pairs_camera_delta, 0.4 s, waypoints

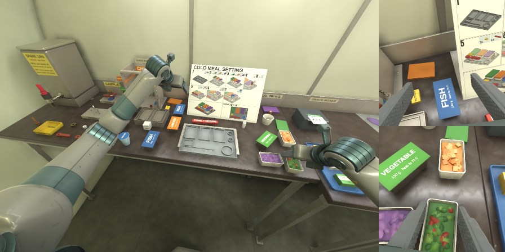R 450 132 610, 16 23 96, 96 18 -20, 54. L -67 -197 771, 19 7 98, 96 17 -20, 102. Base. Camera 542, 0 -75 -67

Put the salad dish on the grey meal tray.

R: position x=-8 y=-30 z=-21 rotation rx=-0.1 ry=+0.0 rz=+0.0 grip=-4 | L: position x=+0 y=+0 z=+0 | base forward=+0 left=+0 turn_left=+0.0
